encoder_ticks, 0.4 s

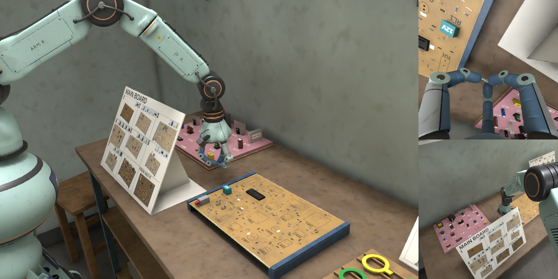R joints 20 53 83 3 39 -114, 542 -198 72, 1 0 -100, -4 100 0, 11, tips 0 -22 133, 8 4 133, -9 4 133. Torso joints 311. Base. Camera 8 -1124 626, 44 80 -40, 85 -52 -9
2271,2653,2989,2083,2491,749,11,0,-22,133,8,4,133,-9,4,133,311,0,0,2048

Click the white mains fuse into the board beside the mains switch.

2381,2649,3013,2094,2476,630,7,0,-21,133,5,3,131,-6,4,132,311,0,0,2048
